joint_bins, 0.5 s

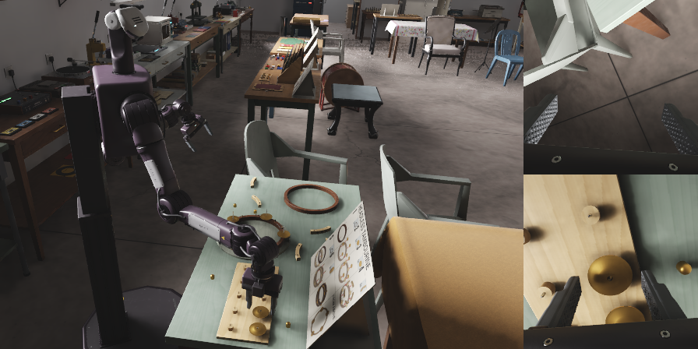R joints 12 18 56 71 7 -93 66, 324 -646 44, 0 0 -100, 76 -65 0, 63. L joints -21 -6 16 137 -2 -87 -79, 399 319 195, 46 13 -88, -78 -41 -47, 110. Torso joints 827. Base. Camera -60 -1523 973, 35 82 -45, 93 -37 3

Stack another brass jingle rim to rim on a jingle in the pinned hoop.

129 128 128 122 128 133 128 53 128 128 128 128 128 128 128 255 128 128 128 128
